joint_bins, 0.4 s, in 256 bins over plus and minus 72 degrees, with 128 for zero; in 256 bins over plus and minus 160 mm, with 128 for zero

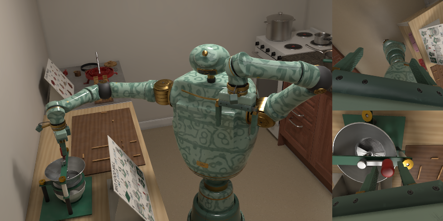R joints 85 79 -77 77 -130 112 -6, 428 -584 245, 1 -2 -100, -54 -84 1, 46. L joints 163 43 -120 102 -87 124 -172, 356 233 545, 7 0 -100, 0 -100 0, 110. Torso joints 388. Base. Camera 1337 611 1168, -74 -49 -47, -52 85 -6

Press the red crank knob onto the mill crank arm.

130 127 128 128 126 131 127 107 128 128 128 128 128 128 128 255 128 128 128 128
